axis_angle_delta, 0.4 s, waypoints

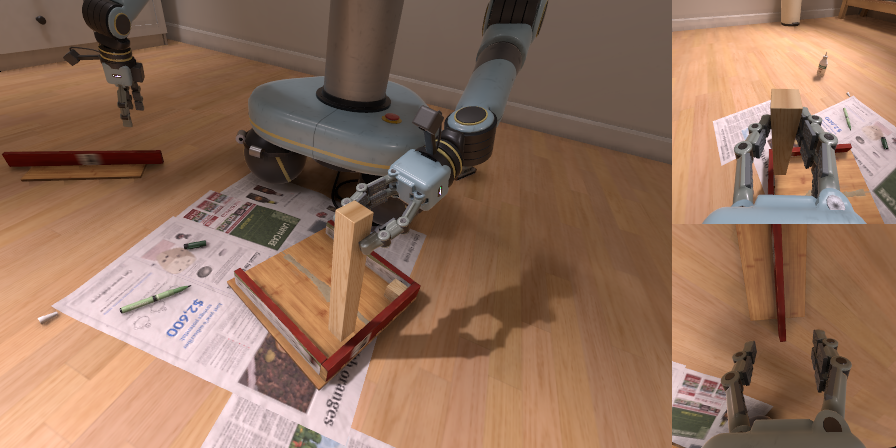R 262 -521 159, -5 -19 -98, -78 -61 16, 70. L 506 211 267, 84 -38 -37, -42 -91 -2, 32. Camera 792 289 526, -72 -26 -64, -42 90 11

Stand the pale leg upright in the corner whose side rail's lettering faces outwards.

right position: 0.0 0.0 0.0; rotation: -0.04 0.97 -0.23 0.3
left position: 0.5 -0.7 -2.9; rotation: -0.92 -0.34 0.20 2.6; gripper: 0.0
